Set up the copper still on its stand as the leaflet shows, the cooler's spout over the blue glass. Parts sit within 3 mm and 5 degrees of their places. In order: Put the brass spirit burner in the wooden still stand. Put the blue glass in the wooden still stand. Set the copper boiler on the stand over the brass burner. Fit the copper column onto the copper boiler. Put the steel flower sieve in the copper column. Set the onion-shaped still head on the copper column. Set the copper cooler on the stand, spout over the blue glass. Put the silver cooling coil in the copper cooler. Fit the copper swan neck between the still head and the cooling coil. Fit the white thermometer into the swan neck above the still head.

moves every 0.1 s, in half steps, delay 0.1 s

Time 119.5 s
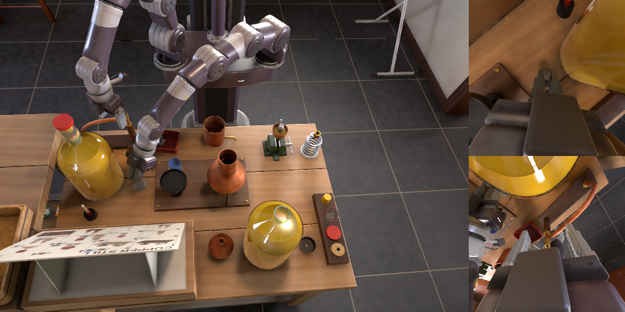C559 R409731422500600500413500549074e436630470 L425764383465587464428500570013e490687449

L506472501
L510442500
L524420498500498500500
L539410497500494500500
L546406493500492500500
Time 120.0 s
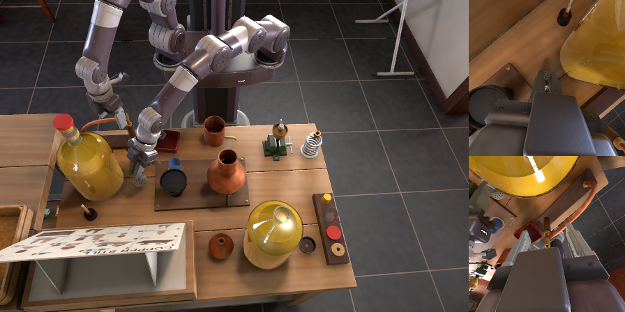C559 R409731422500600500413500549074e436630470 L430749382466586463427500568013e494673451

L552408491500492500500
L556410490502492499500
L558412492502492499500
L558412492500490500500
L559410491500490500500
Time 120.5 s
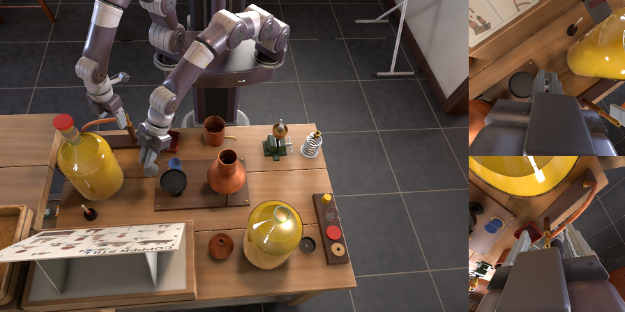C559 R409731422500600500413500549074e436631470 L443727380468586461422500563013e502658453

L561410492499490498500
L561414492500490497500
L566416493502490499500
L570420494500488500500
L580428497500486500500
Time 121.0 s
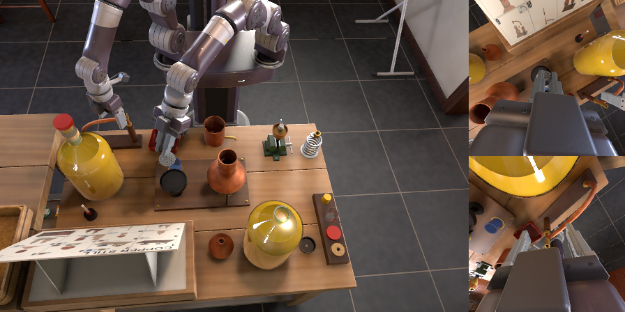C559 R409731422500600500413500549074e436631469 L460704378472587458417500555013e513645458

L587438499500486500500
L595452503500484500500
L600466506499482498500
L604482511500482497500
L605498512502482499500
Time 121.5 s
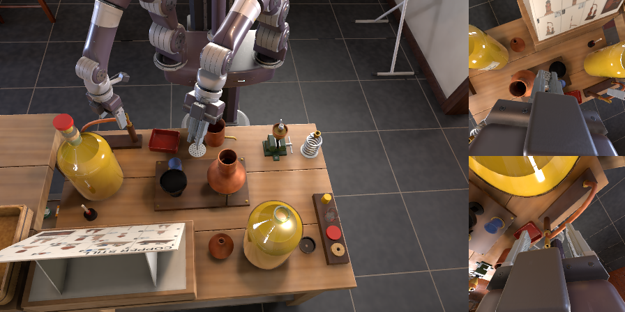C559 R409731422500600500413500549074e436631469 L485691378478586454410500543013e526635466

L597512511502482499500
L581522511502484499500
L553532508499488498500
L527536504499494498500
L510526502
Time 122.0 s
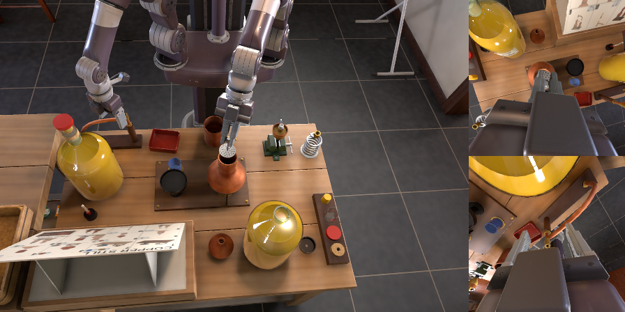C559 R409731422500600500413500549074e435631469 L505697380485586452405500530013e534630472

L504514502
hold
L503500503
hold
hold
hold
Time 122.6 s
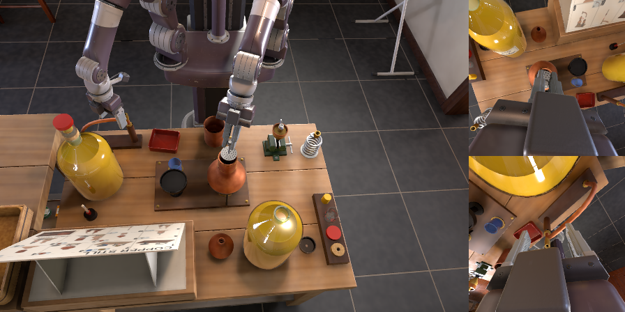C559 R409731422500600500413500549074e436631469 L506700380485587452405500530013e534631471

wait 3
L500500500
L497502500497500500500
L496504498494500499500
L496506498494500499500
L498508501
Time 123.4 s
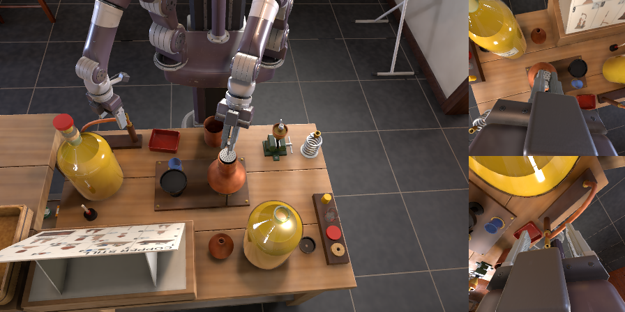C559 R409731422500600500413500549074e436631469 L505701380485585450405501530013e534631471

L501510502
L501508502
L503508503
L503510503
L501510502
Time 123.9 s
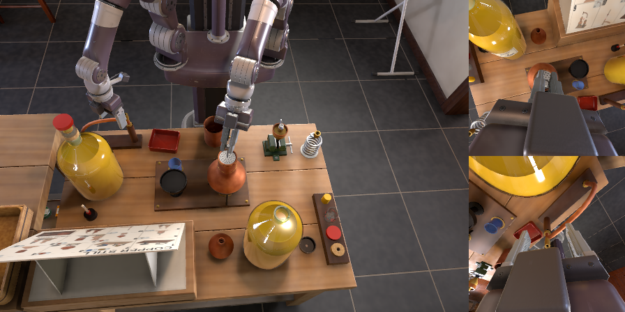C559 R409731422500600500413500549074e436631469 L505705380485585450405502530013e533632470

L501508502
L501508502
L500510503
L500510503
L501508502498500501500
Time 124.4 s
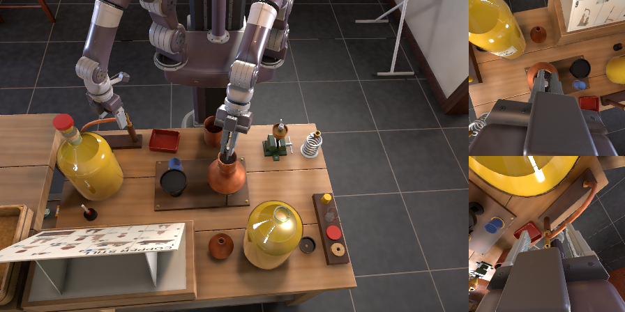C559 R409731422500600500413500549074e436631469 L504708380486585450405502530013e533632470

L501508502
L501508502
L501510502
L501510502
L501508502
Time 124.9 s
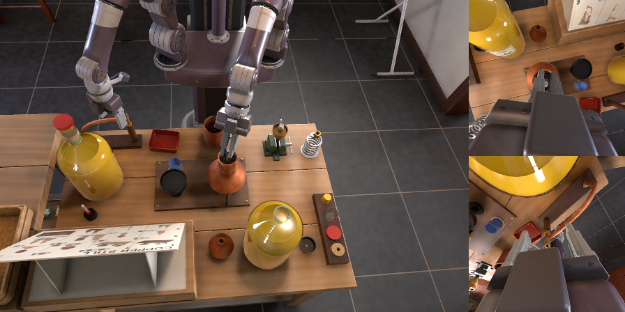C559 R409731422500600500413500549074e436631469 L505711379485585449405501530013e533633469

L501508502
L500510503
L500510503
L501508502
L501508502
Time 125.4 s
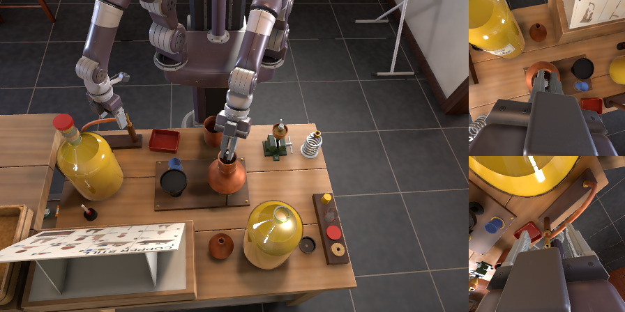C559 R409731422500600500413500549074e436631469 L504714379485585449405501530013e532634468

L503510503
L503510503
L501508502
L501498502
hold
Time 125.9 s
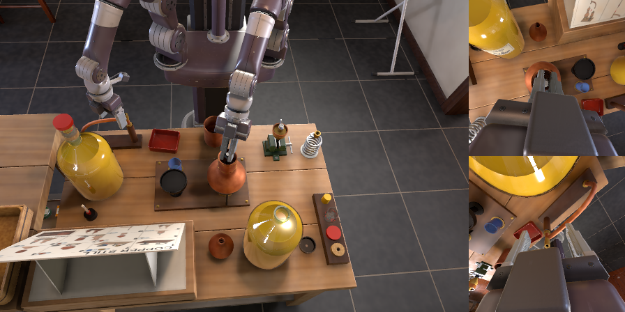C559 R409731422500600500413500549074e436631469 L504715379485585449405501530013e532634467

hold
hold
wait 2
L503498503500500500513
hold
hold
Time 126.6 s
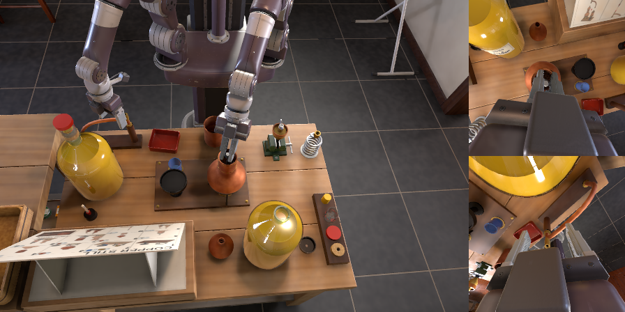C559 R409731422500600500413500549074e436631469 L505715379485585449405501530026e532634467

hold
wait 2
R519500485496492501500 L503472503
R538502464494482502500 L506448508503498500500
R552502447490474503500 L534454529509494498500
R564504436487468503497 L563474552515490496507
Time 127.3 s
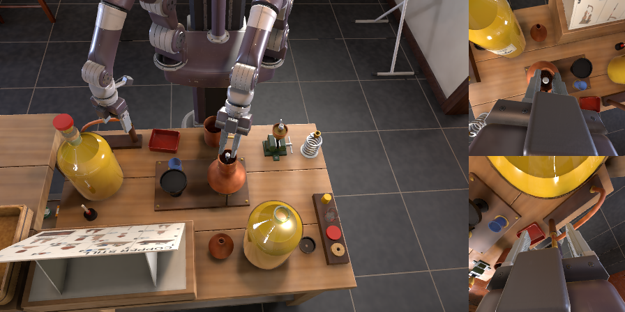C559 R414732416499600497409500541074e437631468 L506709381486586450404501529026e533633469

R571506429486466501500 L579494565517486496500
R574506427484468500496 L582510570517484496508
R575506424484470500500 L582520570517484496500
R576506423483470498496 L582524570517482496508
R576506423483470498500 L581524568519480498500
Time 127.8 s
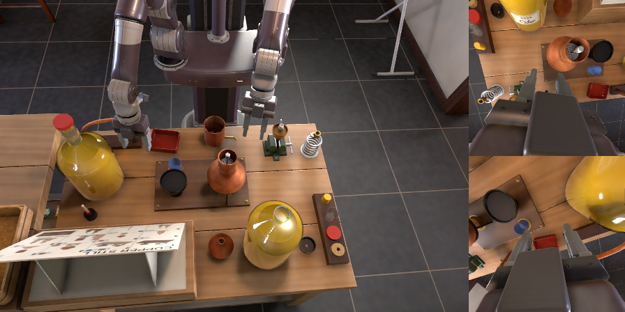C559 R434734396500599484401502512063e443634460 L527710398494593463401500516049e540627481

R576504423483472498496 L580524569520480496509
R576504423483474498500 L581524571519478498500
R578504424483476498496 L581524571520474499500
R578504424483478495500 L578524571520472499500
R576506423483478495496 L578526571518472500500
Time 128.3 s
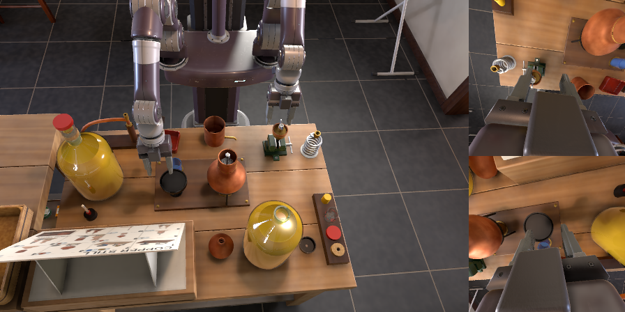C559 R455736375506596471401503486055e450640449 L549716417501598479400500494058e545625488

R576506423483480495500 L577528569518470500500
R578504424483482495500 L573528564517470502503
R576504425483482495500 L565530558515472503500
R575504424483482495500 L554532551515474503500
R576504423483484495500 L539534538513480503500
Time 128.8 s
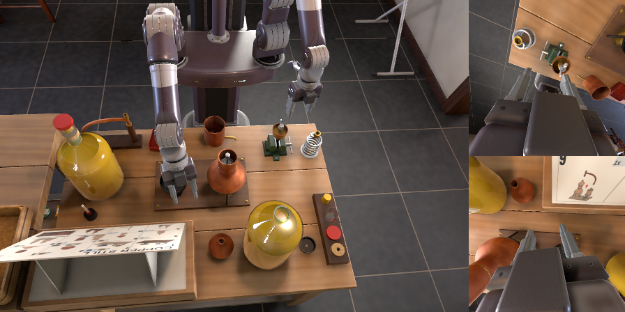C559 R478738351517590460406502467051e460654435 L569725435501600495406499466061e550626489

R576506423483484495500 L524532527508488501500
R575508424483486495500 L514524517506494501500
R574510427485486494500 L506512508
R567518433485488494500 L500504503502500499500
R554526443485490494500
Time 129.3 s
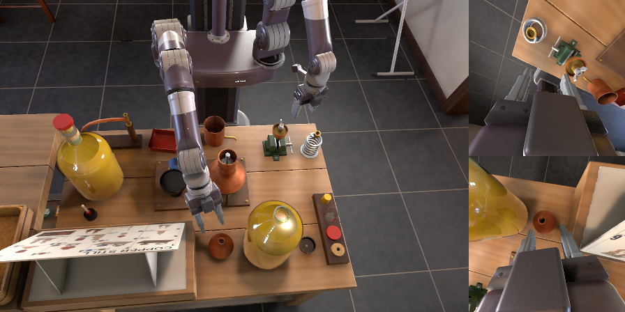C559 R499742331526584452411501454051e468674424 L573731438500600500408500460061e553627486

R537532463488494494500
R519534482492496496500
R507524492 L500498503
R499514498
hold
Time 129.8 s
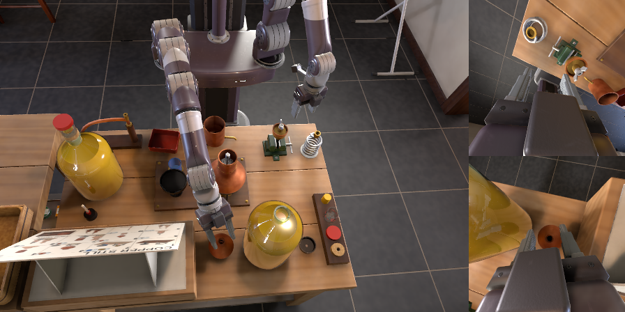C559 R505749325529580448413500451051e470686421 L573731438500600500408500460061e553627486

R498500501
hold
hold
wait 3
R495498504 L497500503
hold
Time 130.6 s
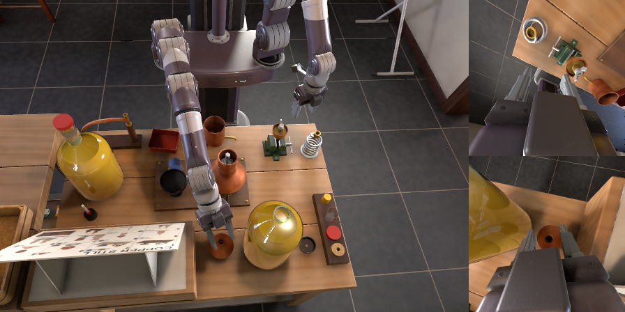C559 R504750325530580448413500451051e470686421 L573731438500600500408500460061e553627486

hold
L498498501
hold
R498502501
R498520504
R499540506 L498498501
R499542506
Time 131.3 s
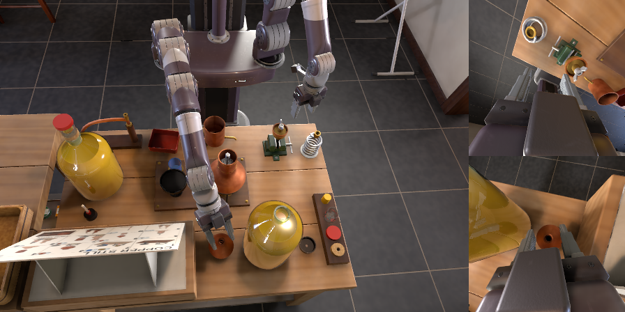C559 R504752326530580448413500451051e470687421 L573731438500600500408500460061e553627486

R500530503497500500500
R500516503
hold
hold
R498498501500500500463
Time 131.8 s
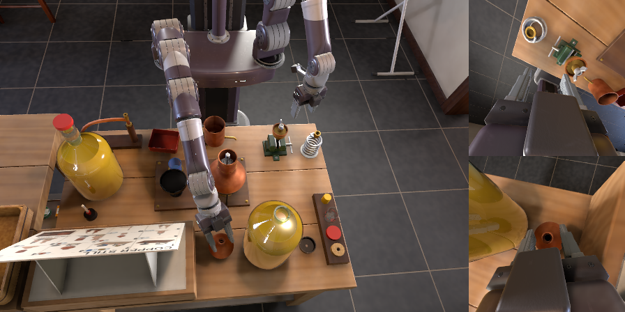C559 R504759326530580447413500451051e470691420 L573731438500600500408500460061e553627486

hold
hold
hold
hold
hold
R498468501500502500500
